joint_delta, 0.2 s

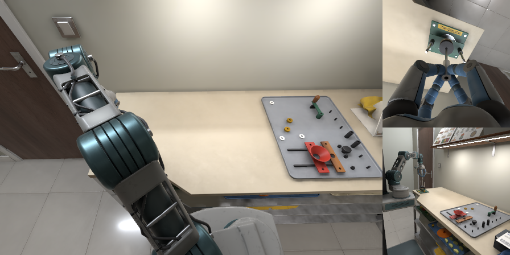R joints -97 61 32 63 14 75 -38, 460 431 235, 17 4 -99, 48 87 12, 13, tips 0 -16 156, 16 0 156, 0 16 156, -16 0 156. Torso joints 588. Base. Head -3 52. Camera 16 160 734, 62 -3 -78, -5 -100 0

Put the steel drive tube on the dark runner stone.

R490515506514481480515487t500511495i482495490m500485492r514495493 B500500500 E500500
